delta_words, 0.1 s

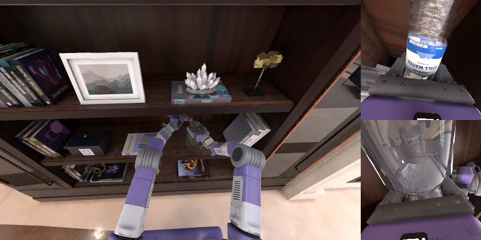R 98 674 665, -51 0 86, -86 0 -51, 85. L 18 617 728, 54 0 84, -8 -100 6, 66. Camera 907, 0 67 74, 100 0 0

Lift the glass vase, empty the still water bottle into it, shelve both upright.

R up 2 near 1 tipaway 0 close 10 L up 3 near 2 tipaway 2 tipleft 2 close 6
